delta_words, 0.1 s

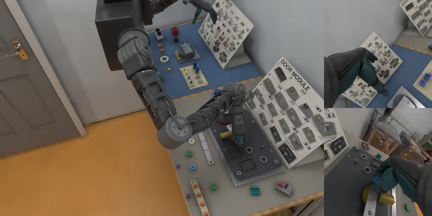R 267 1010 641, 2 100 -1, 11 -1 -99, 29, tips 15 25 124, 24 69 125, 7 69 125, -10 40 66. L 172 843 1312, 0 100 -1, -100 0 9, 96, tips 15 12 123, 21 -106 124, 4 -106 125, -13 -107 122. Base. Camera 1097, -6 77 64, 100 8 0

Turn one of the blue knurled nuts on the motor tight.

R left 1 up 2 ccw 28 open 1t499499500i500500500r500500500 L right 0 B500500500
